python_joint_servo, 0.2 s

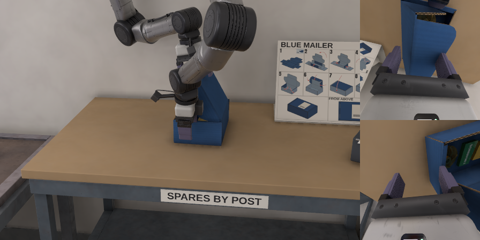R joints -47 35 -42 115 -24 -47 128, -5 -181 79, 24 13 -96, 86 44 27, 80. L joints 21 2 -98 113 14 -100 -50, 112 -126 213, 8 -15 -98, -45 87 -17, 80. Torso joints 611. Base. Camera -1071 -1014 622, 72 59 -36, 63 -78 -1
right.servo_j([-0.822, 0.617, -0.738, 1.999, -0.425, -0.814, 2.239])
right.gripper.move(0.080)
left.servo_j([0.360, 0.029, -1.703, 1.967, 0.252, -1.738, -0.865])
left.gripper.move(0.080)
torso.move(0.611)
base.move(0.000, 0.000, 0.000)

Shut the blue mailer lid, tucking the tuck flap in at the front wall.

right.servo_j([-0.799, 0.608, -0.746, 1.983, -0.394, -0.845, 2.220])
left.servo_j([0.347, 0.069, -1.727, 1.955, 0.226, -1.687, -0.861])
torso.move(0.610)
